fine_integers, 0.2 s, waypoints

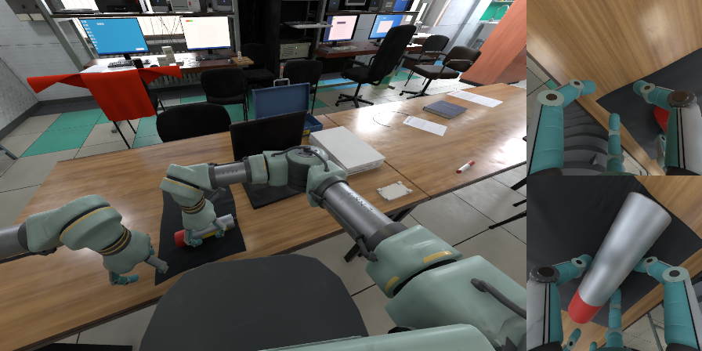R 390 143 777, 0 0 -100, -96 -29 0, 57, tips 0 -42 147, 29 19 146, -28 18 147. L 301 288 787, 0 0 -100, 98 20 0, 59, tips 0 38 146, 33 -19 146, -33 -19 146. Base. Head -6 45. Camera 106 -6 1304, 70 -8 -71, -10 -99 0
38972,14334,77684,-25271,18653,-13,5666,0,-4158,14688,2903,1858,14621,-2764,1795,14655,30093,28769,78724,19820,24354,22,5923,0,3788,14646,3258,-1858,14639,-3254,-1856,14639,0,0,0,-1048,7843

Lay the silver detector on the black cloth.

39521,14779,78684,-25265,18655,-16,2869,0,-1628,13976,1159,207,13906,-938,211,13749,30086,28734,78723,19826,24374,81,5977,0,3787,14651,3304,-1902,14671,-3301,-1902,14672,-6,15,0,-1057,7842
